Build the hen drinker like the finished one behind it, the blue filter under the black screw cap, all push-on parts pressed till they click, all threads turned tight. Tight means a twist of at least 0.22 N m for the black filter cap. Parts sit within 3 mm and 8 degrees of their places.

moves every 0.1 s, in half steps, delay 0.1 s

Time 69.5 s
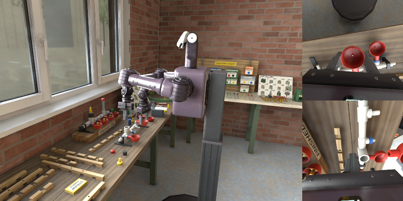C516 R453647619492597476595500468000e522569671 L489648607500600500444500417058e469554541

R502562496e491512489 L502558496
R502584496e491528486 L501576494
R502586496e493540485 L501578494
R503568495e494534487 L503564495
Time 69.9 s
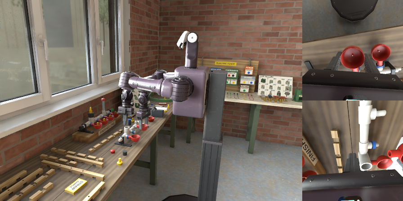C516 R453659618492597476595500468000e521572669 L489659607500600500444500417058e469560542

R503544495e497522490 L503542495
R502520496e496510493 L502518496
hold
R502498499
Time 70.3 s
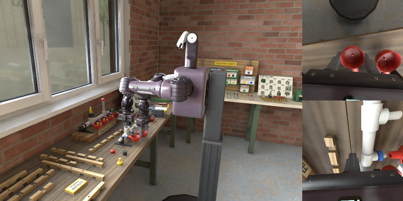C516 R453670618492597476595500468000e521578668 L489669606500600500444500417058e470566543

hold
hold
hold
R512498495 L488498502
R522498492498500501500 L477498506
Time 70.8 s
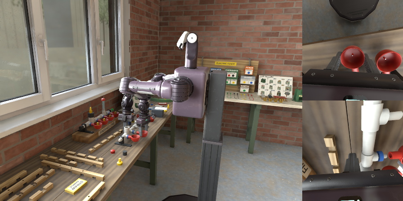C516 R453670618492597476595500468000e521577668 L488669606500600500444500417058e470566543

R516498494 L477498506500502500500
L478498505
hold
hold
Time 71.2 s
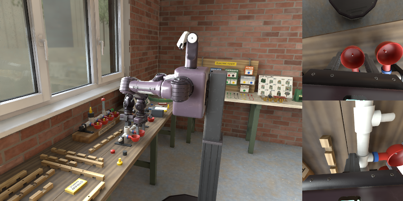C516 R456670617491596475595500468000e523578670 L483669608500600500444500417058e470566544

hold
L502498499
hold
R504498499 L499500498
R512498495 L490500501
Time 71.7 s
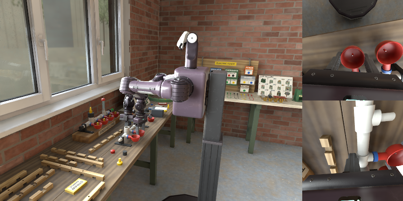C516 R456670617491596475595500468000e523578670 L483669608500600500444500417058e470566544

R519498492 L483498504
R525500490 L474498506
R531500487 L468500508
R531500484 L470500507
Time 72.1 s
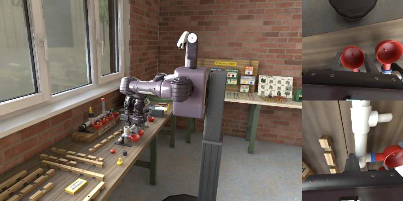C516 R457670617489596476594503467000e524578671 L482669609502600499443500418058e470566544

hold
hold
R518500490 L484498503
R507498496 L496498498502498506515
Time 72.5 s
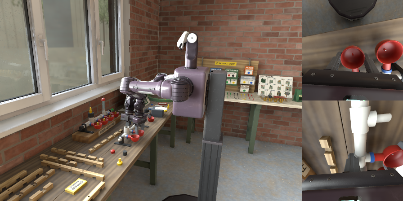C516 R457670618488596476594503467000e525578671 L482669609502600499443500418058e470566544

R505498496 L499498498
hold
R507498496
hold
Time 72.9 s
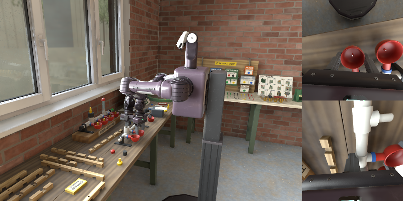C516 R457670618490596475595501468000e524578671 L482669609501600499443500418060e470567544

hold
L502496499
L503484497e502484499
L503472497
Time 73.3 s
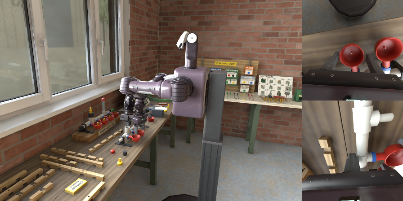C516 R457670617491596475595500468000e524578671 L482669609499600500444500417073e470566544

L500472497
R503494500 L501474494500500500460
R496476514503500500500 L495464475
R490454535504500499500 L487452453
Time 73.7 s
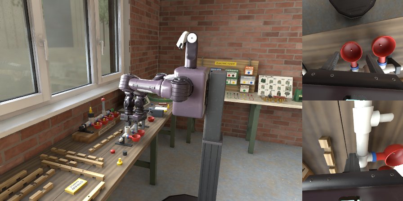C516 R457669618492596475595500468000e524578671 L482662608499600500444499417073e469562543

R494436562507500496500 L477448423
R505428587510500497534 L470454398e475462401
R510434606510500497500e525452526 L465474386
R513448619512500495500e521444522 L464490379
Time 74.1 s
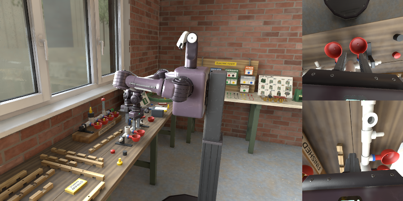C516 R457655634493598481595501468000e527570675 L475652590499600500444500417033e464555526

R512470628515500496500e517456514 L463498377
R511492629513500497500e514480507 L462500376
R512516630512500495500e504498502 L462500376
R511530626512500495500e494506499 L463498377
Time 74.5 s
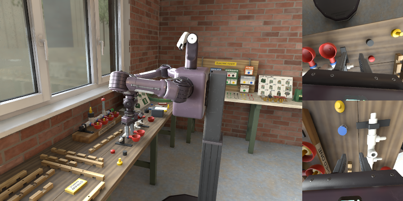C516 R459651663496599490595500468034e532561679 L466652563499600500444500417033e463552499

R511544613513500497500 L463502377
R511552598512500498500 L464508379
R508542572509500498500 L466520390
R506528545506500498500 L472534407
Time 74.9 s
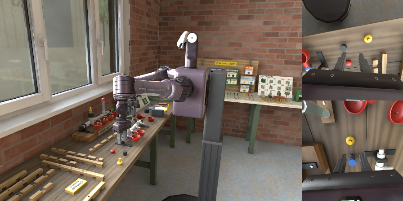C516 R462660687499600498595500468034e532564679 L458653536500600500444500417033e472552473

R504512520 L481536433
R504504505 L490526459e512520483
L497514481e503516495
Le498510501
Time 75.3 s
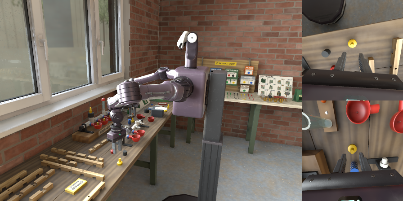C516 R462663692500600499595500468034e530566677 L453660523500600500444500417033e479557462

L501498502500500500500
R502498499501500502500
hold
hold
